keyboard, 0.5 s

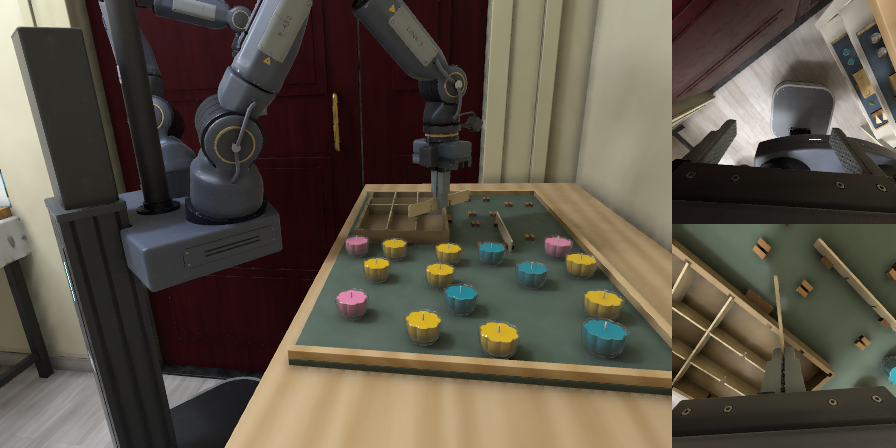R 198 245 841, 1 100 0, 56 0 -83, 1. L -237 70 1228, 0 100 0, 63 0 -77, 110. Base. Camera 1166, -2 32 95, 100 5 0

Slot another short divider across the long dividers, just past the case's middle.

R> a52 f7 w37 e36 x1
